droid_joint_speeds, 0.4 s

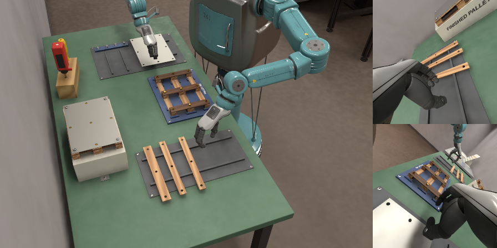R joints 86 63 -92 131 79 -47 5, 377 -143 64, -6 3 -100, 43 90 0, 21, tips 17 22 106, 17 72 108, 6 44 74. L joints 89 64 -91 96 62 -51 40, 577 361 64, 0 1 -100, -100 3 0, 39, tips 16 -20 124, 21 -73 125, 4 -74 125. Torso joints 291. Base. Camera 1260 934 1016, -51 -50 -70, -70 71 0

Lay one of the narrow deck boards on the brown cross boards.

[0.00, 0.00, 0.00, 0.00, 0.00, 0.00, 0.00, 0.78, 0.000, 0.000, 0.000, 0.000, 0.000, 0.000, 0.000, 0.000, 0.000, 0.00, 0.00, 0.00, 0.00, 0.00, 0.00, 0.00, 0.55, -0.003, 0.020, 0.002, -0.004, -0.025, 0.005, 0.002, 0.026, -0.019, 0.000, 0.000, 0.000, 0.000]
